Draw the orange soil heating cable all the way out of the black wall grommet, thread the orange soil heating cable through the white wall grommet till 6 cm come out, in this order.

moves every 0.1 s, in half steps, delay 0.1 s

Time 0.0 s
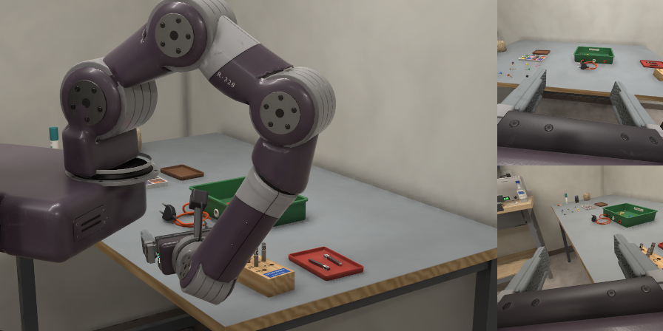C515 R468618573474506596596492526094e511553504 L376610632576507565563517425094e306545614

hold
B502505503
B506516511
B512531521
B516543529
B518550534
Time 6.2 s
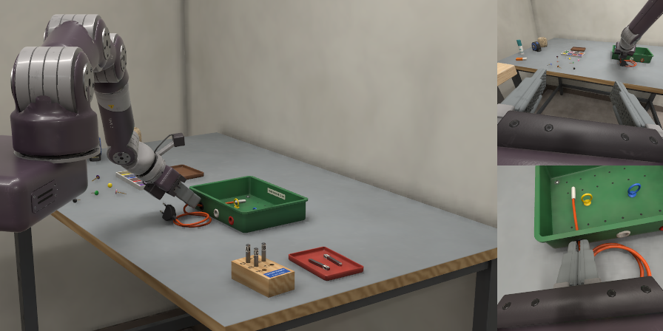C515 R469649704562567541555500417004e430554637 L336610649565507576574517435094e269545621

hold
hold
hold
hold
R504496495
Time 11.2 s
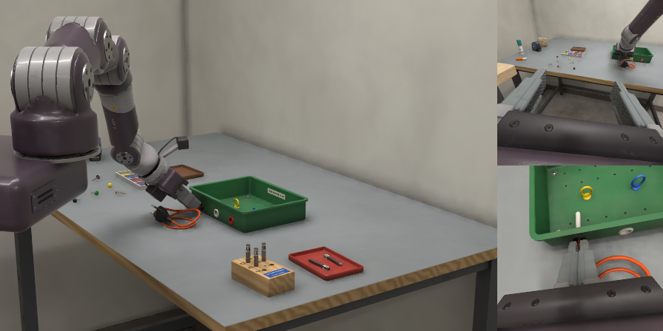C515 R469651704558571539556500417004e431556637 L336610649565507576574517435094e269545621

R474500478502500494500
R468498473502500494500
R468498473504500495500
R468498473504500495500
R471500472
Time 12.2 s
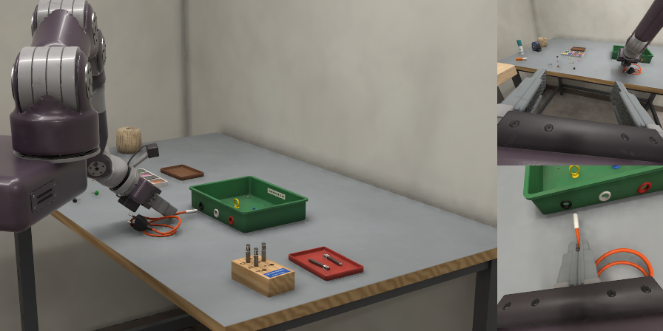C515 R456651691563565542556500417004e421551634 L336610649565507576574517435094e269545621

R535498459503498497500
R534498463502496494500
R532496469504496493500
R520498480
R508498491
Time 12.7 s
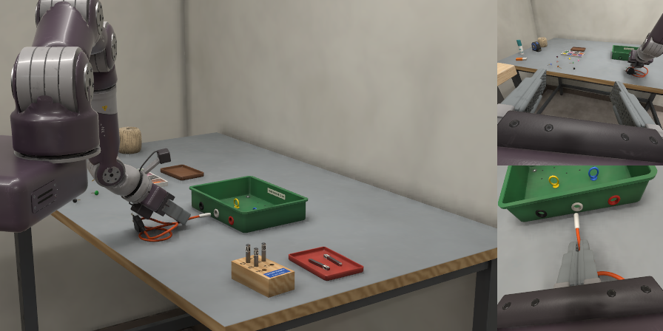C515 R464650682564562546558500419004e426549631 L336610649565507576574517435094e269545621

hold
hold
hold
hold
R505498504
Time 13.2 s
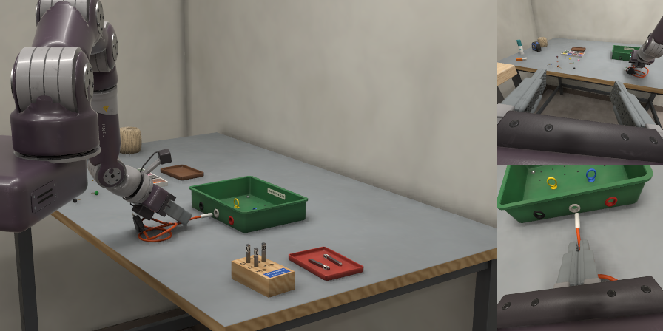C515 R465650681564562546558500419004e427549631 L336610649565507576574517435094e269545621

R508498509
R512500510
R515500507
R515498507
R516498509
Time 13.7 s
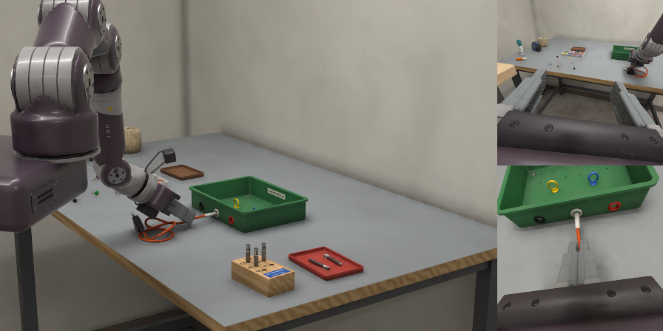C515 R467651683564562546558500419004e428549631 L336610649565507576574517435094e269545621

R522500511
R526500512
R527500515
R528498516
R528498516
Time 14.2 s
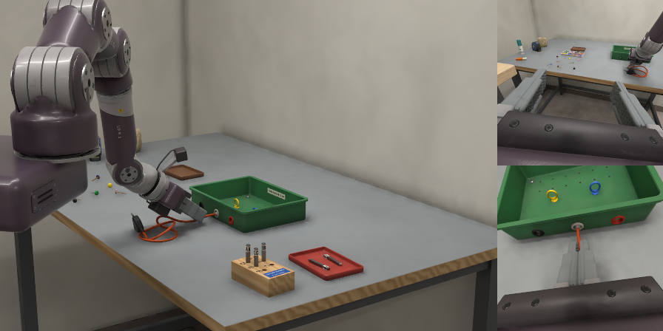C515 R473651687564562546558500419004e432551632 L336610649565507576574517435094e269545621

R528498513
R518498507
hold
hold
hold
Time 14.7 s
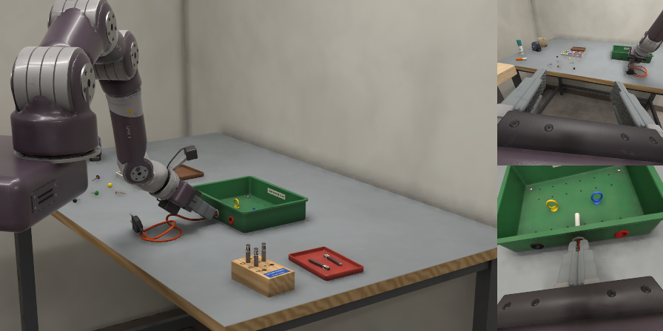C515 R478651690564562546558500419004e436553632 L336610649565507576574517435094e269545621

R500498497500500500516
hold
R501500498500500500506
R491492492
R476482482
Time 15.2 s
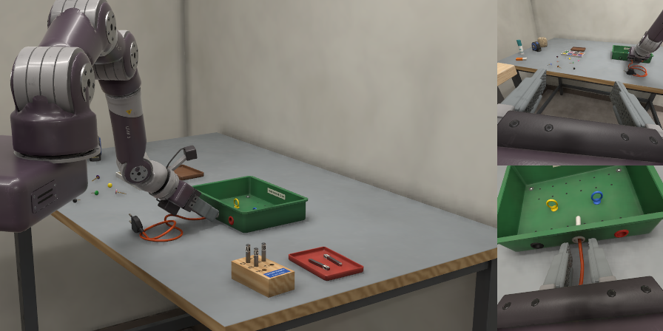C515 R477651690564562546558500419027e436553632 L336610649565507576574517435094e269545621

R466480476500500503500
R461488472498502506500
R461500472493504508500
R460508473491506511500
R472508481e485488508 Le503500500
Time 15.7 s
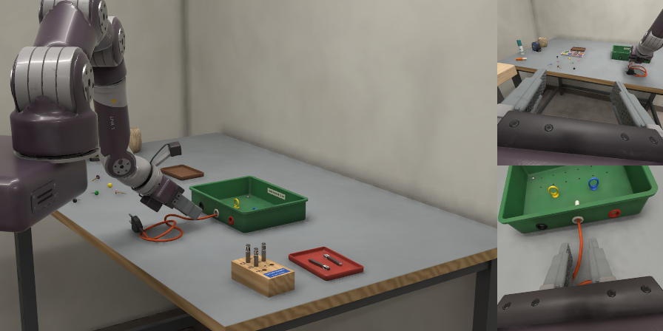C515 R468648684562565543557500418027e430546631 L336610649565507576574517435094e269545621

R487502491498502506500
hold
R503500497
hold
hold
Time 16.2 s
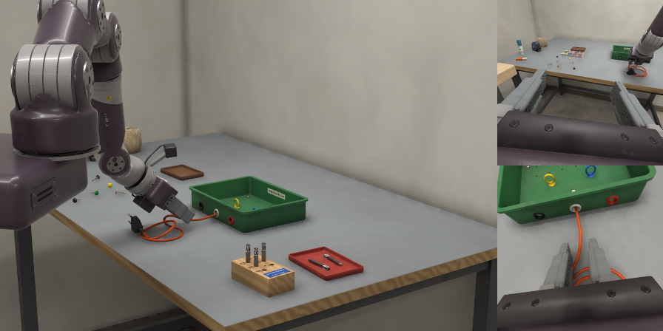C515 R465649682560569541556500417027e428544632 L336610649565507576574517435094e270545621

R497498500500500500492
R495500503500500500488
R496502502
R500502500
hold
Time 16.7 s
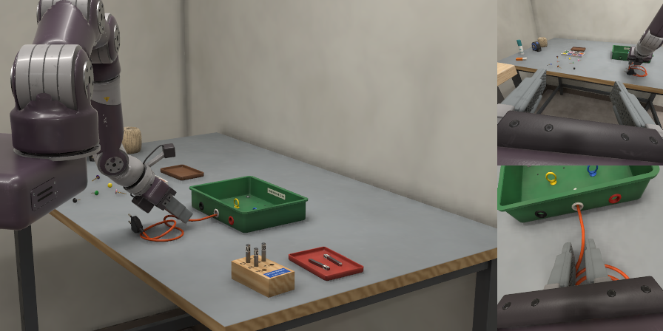C515 R464650683560569541556500417019e428545632 L336610649565507576574517435094e270545621

R501500498
R500500497501500498486
hold
R501498498500500500500
hold
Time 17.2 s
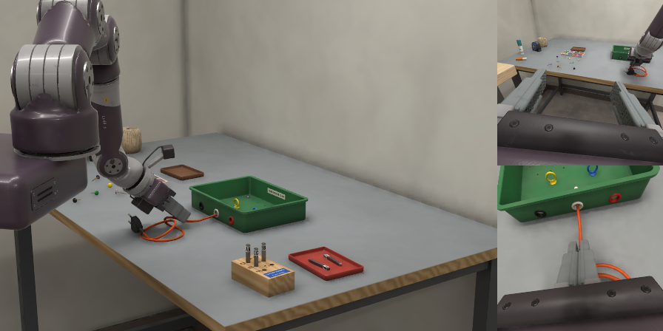C515 R464650683561568541556500417004e427546633 L336610649565507576574517435094e270545621

hold
hold
hold
hold
R516496506503500497500
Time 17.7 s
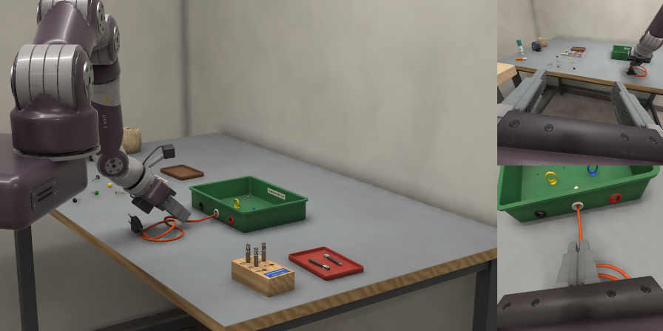C515 R464650683561568541556500417004e428545633 L336610649565507576574517435094e270545621

R532496512505500494500
R539496515505500494500
R541496514505500494500
R538494514504500493500
R534494513504500493500
